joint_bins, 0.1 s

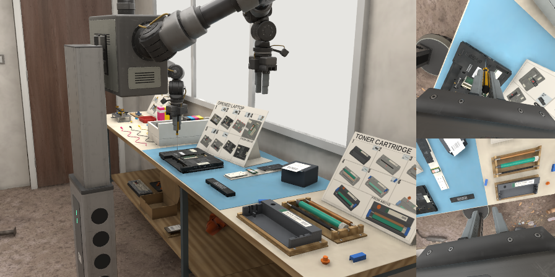R joints 128 40 -123 123 -69 20 -12, 448 -291 1241, 0 0 -100, -1 -100 0, 30. L joints 72 59 -99 93 -65 -11 49, 454 456 956, 0 0 -100, 96 28 0, 14. Torso joints 931. Base. Camera -499 -1609 1457, 47 85 -24, 88 -48 0

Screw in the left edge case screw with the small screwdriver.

128 128 128 128 128 128 128 69 132 128 122 127 131 131 84 0 128 128 128 128
